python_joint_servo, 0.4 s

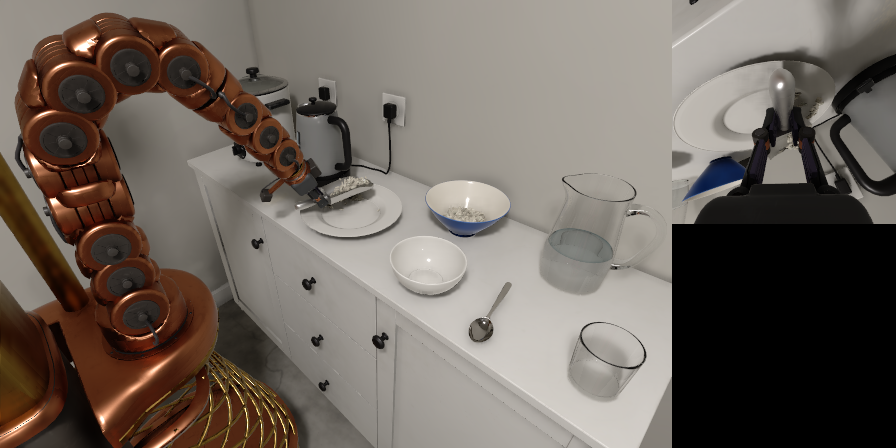R joints 6 1 7 35 -12 2 23, 521 -7 63, 54 11 -83, 29 91 31, 17. Torso joints 440. Camera 12 -690 570, 52 64 -57, 74 -66 -7
arm.servo_j([0.113, 0.017, 0.122, 0.605, -0.210, 0.040, 0.394])
arm.gripper.move(0.017)
torso.move(0.440)

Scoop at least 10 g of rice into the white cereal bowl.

arm.servo_j([0.170, 0.008, 0.146, 0.602, -0.241, 0.057, 0.356])
arm.gripper.move(0.000)
